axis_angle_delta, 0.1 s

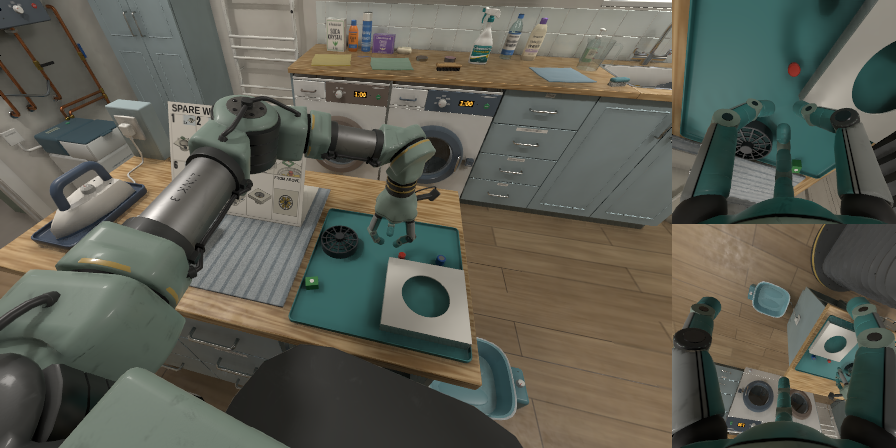R 369 -371 338, 0 0 -100, 0 100 0, 142, tips 0 -82 147, 71 41 147, -71 41 147. L 559 74 69, 0 0 -100, -37 -93 0, 25, tips 0 20 146, 18 -10 147, -17 -10 146. Base. Head 22 45. Camera 101 29 563, 65 27 -71, 38 -93 0

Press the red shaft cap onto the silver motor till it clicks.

right position: 0.0 0.0 0.0
left position: 1.2 -3.8 -0.8; rotation: -0.36 -0.11 -0.93 1.1; gripper: 2.5; index: 0.0 0.0 0.0; middle: 0.0 0.0 0.0
base: 0.0 0.0 0.0
